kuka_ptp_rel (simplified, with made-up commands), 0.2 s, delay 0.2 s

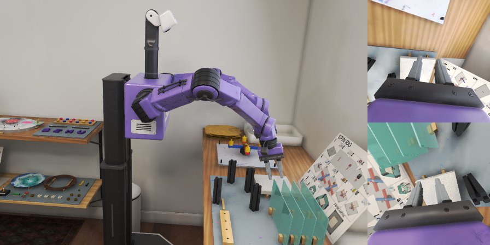R joints 126 32 31 94 -63 -56 -14, 599 -269 113, 29 -13 -95, -93 19 -31, 33. L joints 105 -7 63 58 -56 -80 -2, 609 -73 150, 32 3 -95, 95 2 32, 33. Torso joints 743. Base. Camera 255 -1446 666, -3 96 -29, 100 4 5

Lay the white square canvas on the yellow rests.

R: PTP_REL {A1 -1.27, A2 0.32, A3 -0.39, A4 -0.24, A5 -1.95, A6 2.52, A7 -1.20}
L: PTP_REL {A1 -1.40, A2 -1.03, A3 -1.25, A4 -1.44, A5 -0.43, A6 1.41, A7 -0.48}
